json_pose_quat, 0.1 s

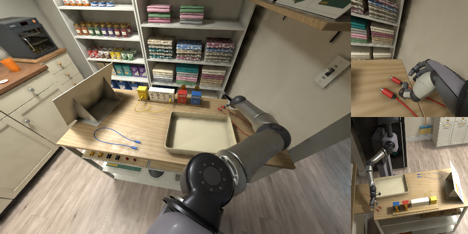R 99 -780 900, 45 -18 -88, -37 -93 0, 12, tips 15 22 91, 15 56 92, 5 37 62, -8 34 55. Base. Head -58 49. Camera 89 -70 1472, 35 -56 -75, -85 -52 0
{"arm": {"position": [0.099, -0.780, 0.900], "rotation": [0.046, 0.951, -0.183, 0.243], "gripper": 0.012, "thumb": [0.015, 0.022, 0.091], "index": [0.015, 0.056, 0.092], "middle": [0.005, 0.037, 0.062], "ring": [-0.008, 0.034, 0.055]}, "base": [0.000, 0.000, 0.000], "head": [-1.020, 0.852]}

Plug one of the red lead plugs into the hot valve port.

{"arm": {"position": [0.097, -0.781, 0.884], "rotation": [0.045, 0.953, -0.179, 0.238]}}
